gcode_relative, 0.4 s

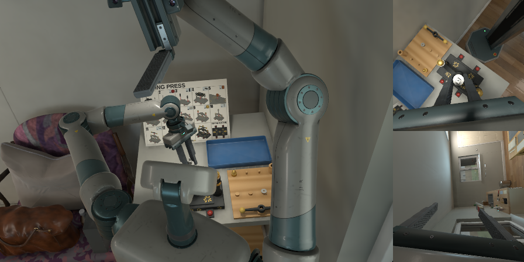R -3 -7 1904, -93 -35 8, 1 -25 -97, 128. L 504 277 1068, -6 -26 -96, -98 21 0, 31. Base. Camera -316 -307 2119, 63 41 -66, 49 -87 -7

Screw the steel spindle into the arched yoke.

T1 G91 G1 X0.1 Y0.5 Z0.0
T2 G91 G1 X-0.7 Y0.1 Z-1.8 A10.0 B-1.4 C10.6 S46.1
